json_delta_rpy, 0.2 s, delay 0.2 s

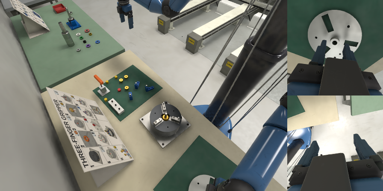R 243 -703 227, 0 0 -100, 0 -100 0, 94. L 502 284 52, 0 0 -100, -89 -46 0, 46. Base. Camera 698 161 763, -31 -49 -82, -81 58 -5

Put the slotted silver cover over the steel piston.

{"left": {"position": {"x": 0.1, "y": -0.1, "z": -9.3}}}
